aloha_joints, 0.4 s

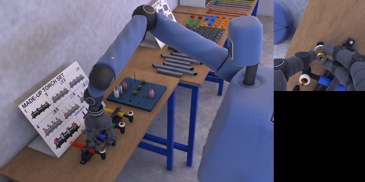R joints 118 -7 -94 99 -78 26 169, 548 302 88, 0 0 -100, 88 48 0, 9, tips 0 -17 176, 15 13 178, -15 15 178. Torso joints 506. Base. Camera -79 963 998, 45 -68 -58, -86 -52 -5
[2.060, -0.123, -1.640, 1.724, -1.362, 0.455, 2.947, 0.06, 0.000, -0.017, 0.176, 0.015, 0.013, 0.178, -0.015, 0.015, 0.178, 0.506, 0.000, 0.000, 0.000]

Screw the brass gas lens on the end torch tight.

[2.137, -0.125, -1.719, 1.738, -1.251, 0.512, 2.386, 0.16, 0.000, -0.025, 0.176, 0.015, 0.025, 0.178, -0.015, 0.024, 0.178, 0.506, 0.000, 0.000, 0.000]
